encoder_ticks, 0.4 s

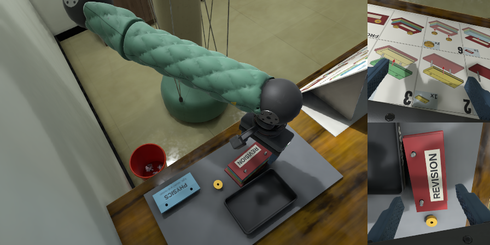R joints 41 31 -50 72 49 -85 -76, 863 -289 91, 0 0 -100, -97 -24 0, 75. L joints 47 35 -55 93 55 -97 45, 806 193 246, 0 0 -100, 0 100 0, 110. Torso joints 930. Base. Camera 1019 -543 654, -51 20 -84, 50 86 -10
2512,2399,1482,2867,2602,1081,1182,75,2581,2442,1421,3106,2679,944,2561,110,930,0,0,2048

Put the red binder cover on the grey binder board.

2506,2411,1500,2856,2602,1090,1216,75,2581,2442,1421,3106,2679,944,2562,110,930,0,0,2048
